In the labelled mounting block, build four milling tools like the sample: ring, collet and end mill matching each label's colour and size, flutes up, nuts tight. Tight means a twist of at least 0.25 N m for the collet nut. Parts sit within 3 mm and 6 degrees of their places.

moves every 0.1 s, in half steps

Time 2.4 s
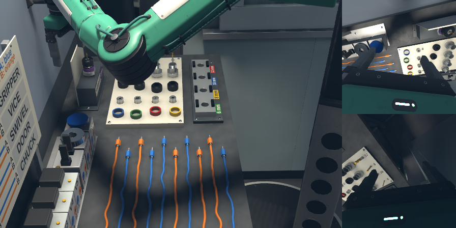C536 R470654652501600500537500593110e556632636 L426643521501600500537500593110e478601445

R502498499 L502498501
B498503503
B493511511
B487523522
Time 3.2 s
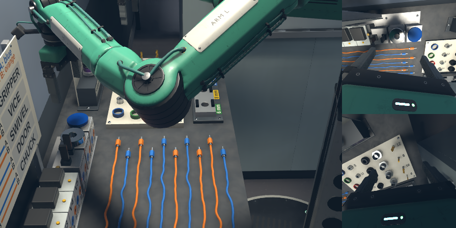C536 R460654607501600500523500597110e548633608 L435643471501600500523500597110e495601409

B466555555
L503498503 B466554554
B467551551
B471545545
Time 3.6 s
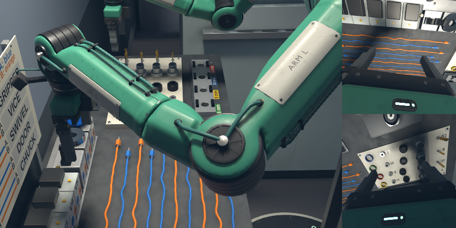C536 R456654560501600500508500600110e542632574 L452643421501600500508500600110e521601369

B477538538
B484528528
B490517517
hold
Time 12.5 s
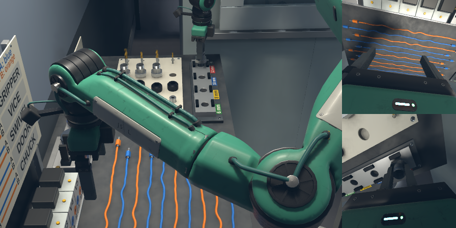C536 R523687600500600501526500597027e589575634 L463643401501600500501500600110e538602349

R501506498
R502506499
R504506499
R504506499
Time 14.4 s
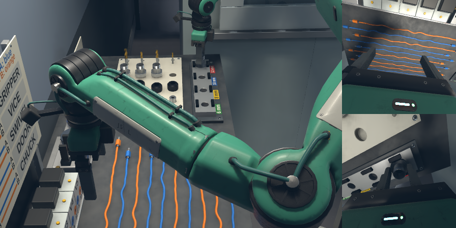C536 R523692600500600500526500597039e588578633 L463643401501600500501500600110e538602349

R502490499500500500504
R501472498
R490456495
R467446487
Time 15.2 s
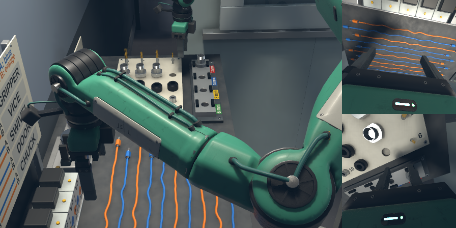C536 R504682595501600500526500597043e581583631 L462643401501600500501500600110e538602349

R408506471501500502500
R412508469
R424510474
R442512481
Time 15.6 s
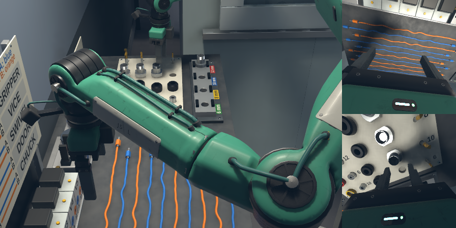C536 R486684589500600500526500597043e569594623 L463643401501600500501500600110e538602349

R466512489e464518477
R486506496
hold
hold
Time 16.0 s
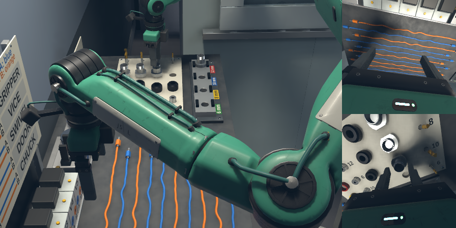C536 R483685588500600500526500597043e564596620 L463643401501600500501500600110e538602349

hold
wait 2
R502500499
hold
hold
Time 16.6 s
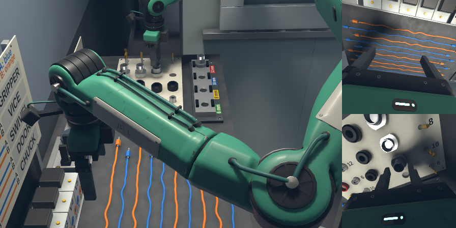C536 R483686588500600500526500597043e564596620 L463643401501600500501500600110e538602349

hold
R502518499
R502538499
R503536497
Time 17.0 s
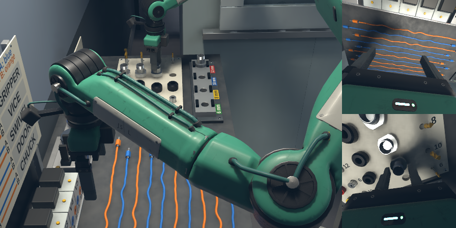C536 R483691588500600500526500597043e564598619 L463643401501600500501500600110e538602349

R501522498
R502508499
hold
hold
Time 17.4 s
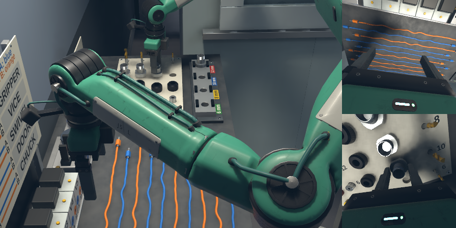C536 R483693588500600500526500597043e564600618 L463643401501600500501500600110e538602349

R502498499500500500472
hold
hold
hold
R504484499
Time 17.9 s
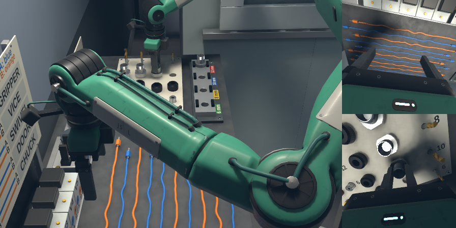C536 R483693588500600500526500597027e564600618 L463643401501600500501500600110e538602349

R506458498
R527442494
R566446485
R599462475
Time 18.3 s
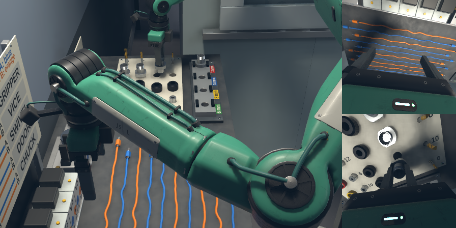C536 R489684587500600500526500597027e569594623 L462643401501600500501500600110e538602349

R612480471
R612490471
R611494474
R593502477
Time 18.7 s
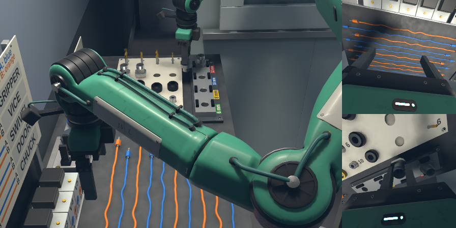C536 R512681582499600501526500597027e581586630 L463643401501600500501500600110e538602349

R570514482
R542514488
R519506494
hold
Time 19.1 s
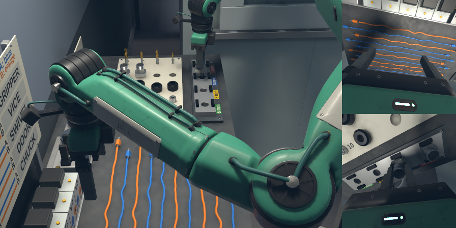C536 R522684579500600500526500597027e585584631 L463643401501600500501500600110e538602349

hold
hold
R504498499
R508502498
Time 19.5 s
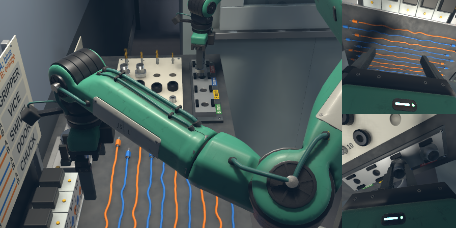C536 R522684579500600500526500597027e585584631 L463643401501600500501500600110e538602349

R510504497
R508506498
R506506498e493502498
R504506499
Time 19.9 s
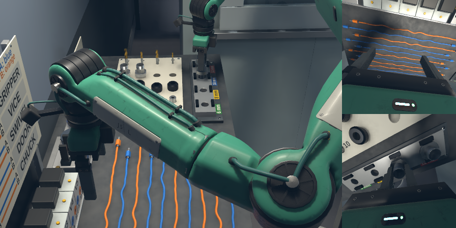C536 R524687579500600500526500597027e585584631 L463643401501600500501500600110e538602349

R502506499
R501506498
R501506498
R502506499
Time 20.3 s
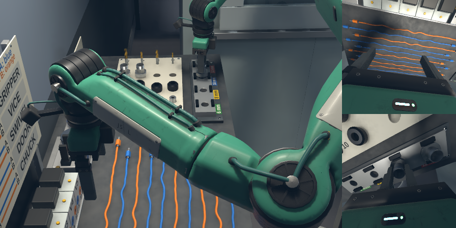C536 R524689579500600500526500597027e585585630 L463643401501600500501500600110e538602349

R504508499
R502508499
R502508499
R502506499
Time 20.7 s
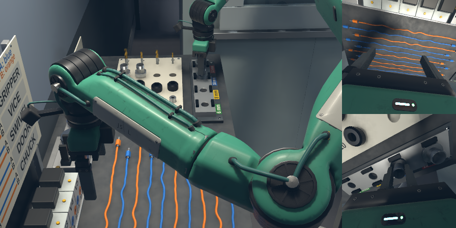C536 R524691579500600500526500597027e584587630 L463643401501600500501500600110e538602349

R501504498
hold
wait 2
R502498499500500500500
hold
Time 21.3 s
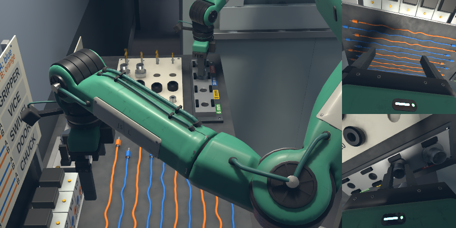C536 R524691579500600501526499597027e584587630 L463643401501600500501500600110e538602349

hold
hold
R502496499
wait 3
R502498499500500500512
hold
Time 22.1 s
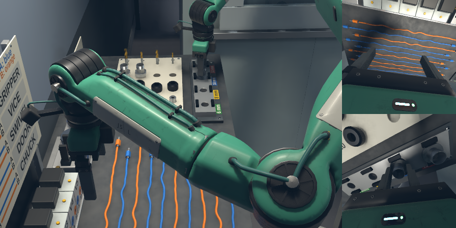C536 R524691579500600501526499597039e584587630 L463643401501600500501500600110e538602349

hold
hold
R498498499500500500504
R476496503
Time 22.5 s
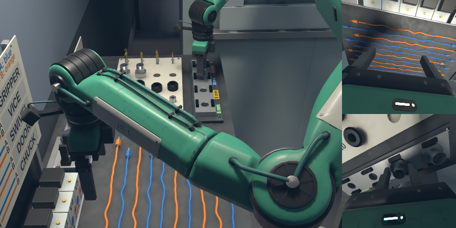C536 R523691579500600501526499597043e584587630 L463643401501600500501500600110e538602349

R450494508
R424490512
R406484515501500502500
R398482515
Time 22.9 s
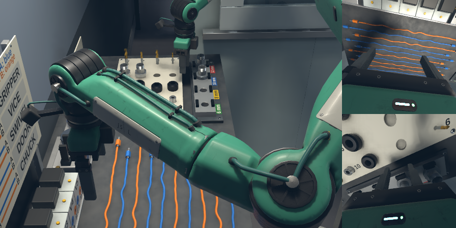C536 R506689582500600500526500597043e578591627 L463643401501600500501500600110e538602349

R396482516
R397482518
R397480518
R399482517e431518462
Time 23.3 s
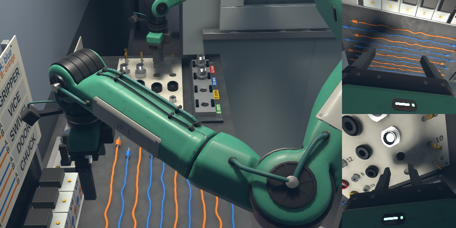C536 R483686586500600500526500597043e566597620 L463643401501600500501500600110e538602349

R406486515e432514459
R426494511
R454500505
R480502504
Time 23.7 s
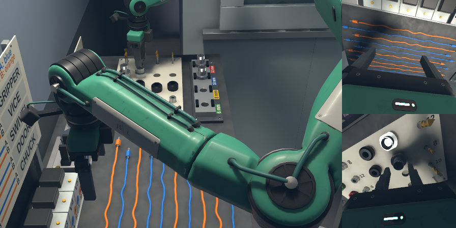C536 R469685588500600500526500597043e555600613 L462643401501600500501500600110e538602349

hold
hold
hold
R502522499
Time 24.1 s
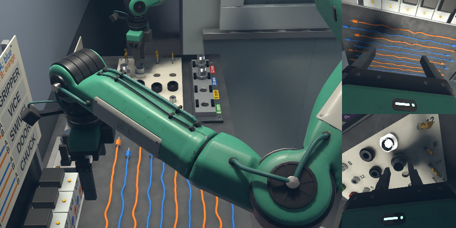C536 R469686588500600501526500597043e554600613 L463643401501600500501500600110e538602349

R499542498
R501538498
R501522498
hold
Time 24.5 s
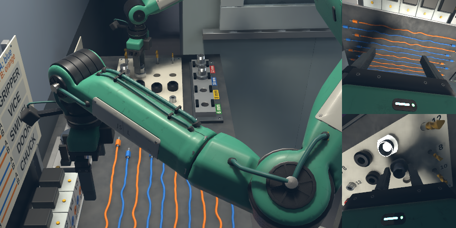C536 R469693588500600500526500597043e553603610 L462643401501600500501500600110e538602349

hold
hold
R502498499500500500472
hold
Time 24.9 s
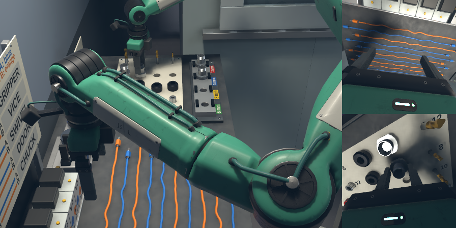C536 R469693588500600501526500597031e553603610 L463643401501600500501500600110e538602349

R502498499
hold
R502494499
R504472499
R509446495
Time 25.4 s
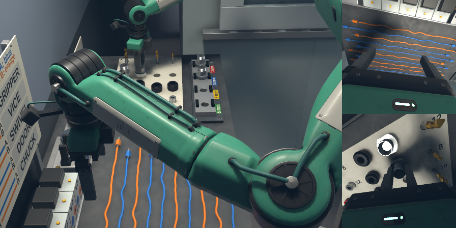C536 R469691588500600501526499597027e554603610 L462643401501600500501500600110e538602349

R536438481
R568446461
R590466451e544476537
R596484445
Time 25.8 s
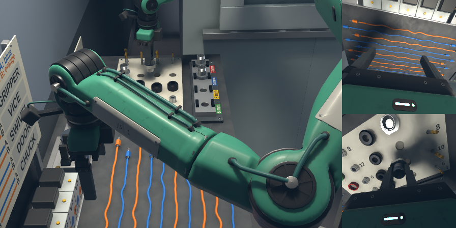C536 R481681582499600501526499597027e562597618 L463643401501600500501500600110e538602349

R600498444
R600498442
R598498442
R598496444
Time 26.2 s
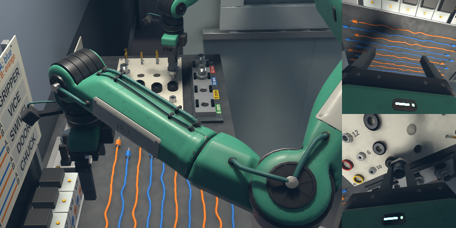C536 R501681570499600501526499597027e571595623 L463643401501600500501500600110e538602349

R600498444
R593502446
R571512458
R548518473
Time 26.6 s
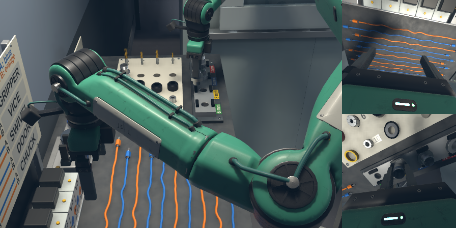C536 R519682559499600501526499597027e577595625 L463643401501600500501500600110e538602349

R525512486
hold
hold
hold
R502498499
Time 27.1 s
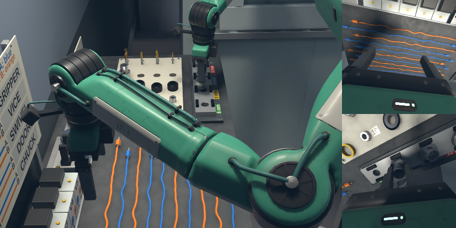C536 R522684558500600501526499597027e578596625 L462643401501600500501500600110e538602349

R506500498
R508504498
R508506500
R508506500
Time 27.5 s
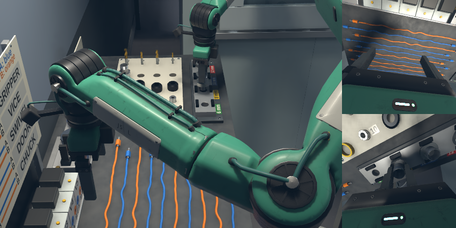C536 R523686558500600501526499597027e578597625 L463643401501600500501500600110e538602349

R506506498e493500498
R502506499
R500506500
R502508499
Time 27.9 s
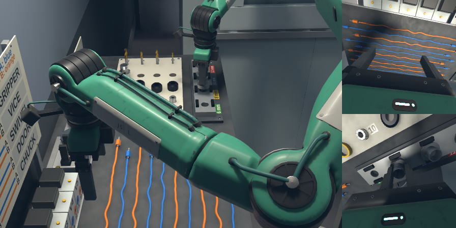C536 R524688558500600501526500597027e578597624 L463643401501600500501500600110e538602349

R504508499
R504506499
R502506499
R502508499
